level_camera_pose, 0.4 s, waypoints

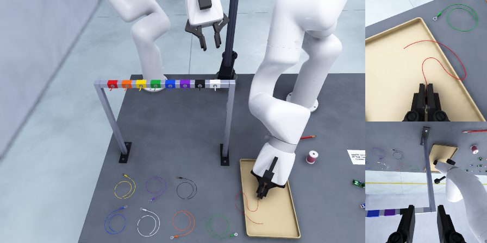R 56 419 689, 16 72 -67, 99 -9 15, 32. L 204 762 378, -32 80 -50, -85 -1 52, 3. Camera 796, -5 75 66, 100 6 0
R514605422516572433599491515032 L551691344468580450415499552003

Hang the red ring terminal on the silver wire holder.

L547681346451579463415466541000
